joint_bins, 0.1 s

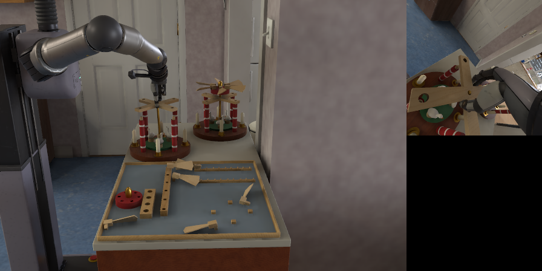R joints 117 37 57 118 -58 -33 -30, 390 39 184, 1 0 -100, 1 100 0, 42, tips 13 11 104, 19 65 105, 6 65 105, -8 36 47. Torso joints 811. Base. Camera 503 -1403 598, 3 94 -35, 100 -4 -1

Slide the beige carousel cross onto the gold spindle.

127 128 127 127 127 129 127 83 128 128 128 128 128 128 128 128 128 128 128 128 128 128 128 128
